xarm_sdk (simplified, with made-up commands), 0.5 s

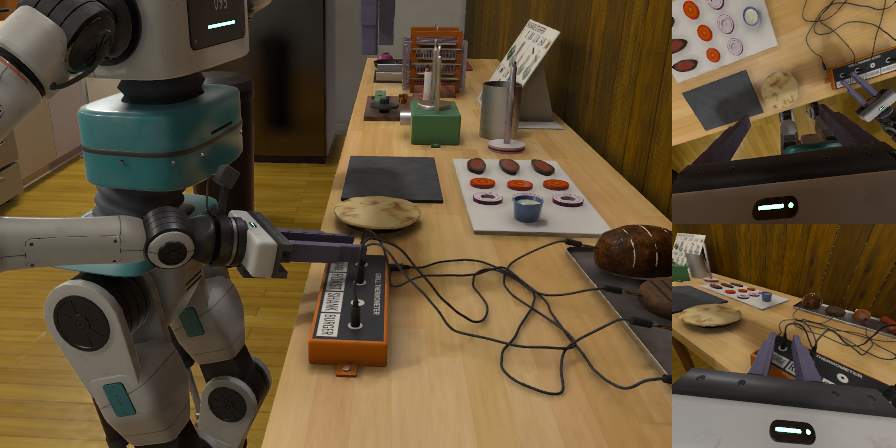R 383 -132 62, 75 61 -23, 63 -78 0, 30. L 368 117 318, 0 0 -100, 0 -100 0, 128. Base. Camera 582 -978 438, -23 90 -36, 97 25 0
right.set_servo_cartesian([382.7, -132.1, 61.6, -178.8, -76.7, 37.9])
right.set_gripper_position(199)
left.set_servo_cartesian([367.8, 116.6, 318.4, 179.9, 0.0, 0.1])
left.set_gripper_position(850)
base.move(0.0, 0.0, 0.0)

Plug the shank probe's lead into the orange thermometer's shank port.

right.set_servo_cartesian([384.9, -130.6, 101.0, -179.9, -60.1, 52.1])
left.set_servo_cartesian([367.9, 116.7, 318.2, 179.9, 0.0, 0.1])
